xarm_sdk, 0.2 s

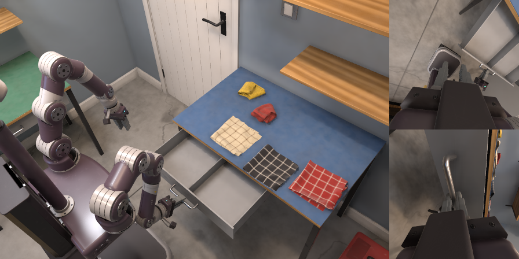R 357 -158 674, 90 -2 -43, 43 0 90, 12. L 366 206 928, 8 -12 -99, 42 -90 14, 30. Base. Camera -41 -818 2066, 41 50 -76, 70 -71 -9
right.set_servo_cartesian([357.0, -157.7, 674.1, 115.5, 0.5, 89.0])
right.set_gripper_position(106)
left.set_servo_cartesian([366.4, 205.9, 928.4, 171.8, -1.1, 25.1])
left.set_gripper_position(270)
base.move(0.0, 0.0, 0.0)

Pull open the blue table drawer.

right.set_servo_cartesian([349.6, -156.1, 673.4, 115.7, 0.0, 89.4])
right.set_gripper_position(0)
left.set_servo_cartesian([366.4, 206.2, 928.4, 171.8, -1.2, 25.1])
base.move(-0.1, 0.0, 0.0)
